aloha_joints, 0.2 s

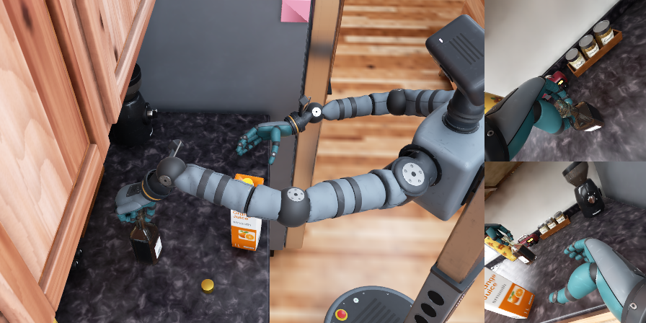R joints 59 5 -74 67 -76 20 -151, 479 231 97, -34 88 -33, 93 37 0, 86, tips 15 -4 124, 21 97 126, 4 97 125, -12 99 121, -28 99 105. L joints 115 71 -113 46 87 -60 13, 470 626 169, 0 0 -100, -78 -62 0, 20, tips 15 -26 124, 24 -61 125, 7 -62 125, -9 -40 64, -21 -39 58. Torso joints 773. Camera -217 924 1116, 50 -46 -73, -68 -74 0
[2.011, 1.247, -1.968, 0.796, 1.513, -1.041, 0.225, 0.21, 0.015, -0.026, 0.124, 0.024, -0.061, 0.125, 0.007, -0.062, 0.125, -0.009, -0.040, 0.064, -0.021, -0.039, 0.058, 1.037, 0.095, -1.292, 1.170, -1.334, 0.356, -2.633, 0.90, 0.015, -0.004, 0.124, 0.021, 0.097, 0.126, 0.004, 0.097, 0.125, -0.012, 0.099, 0.121, -0.028, 0.099, 0.105, 0.773]

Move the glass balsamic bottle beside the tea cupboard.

[2.019, 1.250, -1.967, 0.802, 1.507, -1.047, 0.228, 0.06, 0.016, -0.041, 0.120, 0.022, -0.053, 0.122, 0.006, -0.054, 0.122, -0.009, -0.040, 0.061, -0.020, -0.039, 0.055, 1.037, 0.096, -1.293, 1.171, -1.334, 0.356, -2.633, 0.90, 0.015, -0.004, 0.124, 0.021, 0.098, 0.125, 0.004, 0.097, 0.125, -0.012, 0.098, 0.121, -0.028, 0.099, 0.106, 0.773]
